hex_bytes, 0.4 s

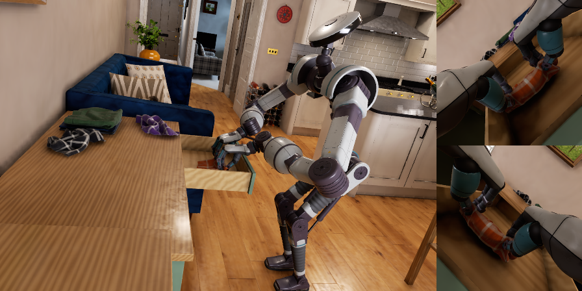R 102 672 1615, -34 94 -7, -84 -33 -42, 0, tips 27 49 153, 29 69 155, 6 58 152. L 129 670 1481, -32 95 -5, 94 31 -12, 0, tips 21 -45 153, 29 -65 155, 5 -62 154. Base. Camera 1436, 5 35 93, 99 -15 0

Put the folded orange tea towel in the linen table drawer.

8526BD8F2878829803FFF80080080080080080080080080085F93F8F37828227E5FFF800800800800800800800800800800800800
